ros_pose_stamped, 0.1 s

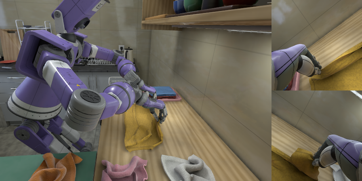R 535 -183 101, 29 -1 -96, 95 -6 29, 0, tips 14 38 126, 21 51 126, 4 51 126, -12 47 122. L 545 73 59, 18 -1 -98, -98 3 -18, 0, tips 14 -41 125, 23 -53 126, 4 -48 124, -12 -47 121. Base. Camera 333 -838 528, 11 92 -38, 99 -10 4
right_pose: {position: {x: 0.5350, y: -0.1834, z: 0.1010}, orientation: {x: 0.722, y: 0.676, z: 0.102, w: 0.106}}
right_gripper: {position: 0.0000}
right_thumb: {thumb_x: 0.0140, thumb_y: 0.0376, thumb_z: 0.1257}
right_index: {index_x: 0.0210, index_y: 0.0515, index_z: 0.1259}
right_middle: {middle_x: 0.0038, middle_y: 0.0512, middle_z: 0.1261}
right_ring: {ring_x: -0.0123, ring_y: 0.0470, ring_z: 0.1216}
left_pose: {position: {x: 0.5454, y: 0.0727, z: 0.0585}, orientation: {x: -0.694, y: 0.715, z: -0.064, w: 0.060}}
left_gripper: {position: 0.0000}
left_thumb: {thumb_x: 0.0142, thumb_y: -0.0409, thumb_z: 0.1251}
left_index: {index_x: 0.0225, index_y: -0.0529, index_z: 0.1264}
left_middle: {middle_x: 0.0038, middle_y: -0.0477, middle_z: 0.1242}
left_ring: {ring_x: -0.0122, ring_y: -0.0469, ring_z: 0.1214}
base: {forward: 0.0000, left: 0.0000, turn_left: 0.000}

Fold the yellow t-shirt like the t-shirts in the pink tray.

right_pose: {position: {x: 0.5313, y: -0.1829, z: 0.1001}, orientation: {x: 0.724, y: 0.672, z: 0.107, w: 0.113}}
right_thumb: {thumb_x: 0.0166, thumb_y: 0.0553, thumb_z: 0.1198}
right_index: {index_x: 0.0205, index_y: 0.0423, index_z: 0.1224}
right_middle: {middle_x: 0.0039, middle_y: 0.0463, middle_z: 0.1231}
right_ring: {ring_x: -0.0122, ring_y: 0.0469, ring_z: 0.1216}
left_pose: {position: {x: 0.5427, y: 0.0732, z: 0.0586}, orientation: {x: -0.693, y: 0.714, z: -0.068, w: 0.069}}
left_gripper: {position: 0.0002}
left_thumb: {thumb_x: 0.0167, thumb_y: -0.0559, thumb_z: 0.1198}
left_index: {index_x: 0.0204, index_y: -0.0409, index_z: 0.1223}
left_middle: {middle_x: 0.0039, middle_y: -0.0466, middle_z: 0.1236}
left_ring: {ring_x: -0.0122, ring_y: -0.0468, ring_z: 0.1214}
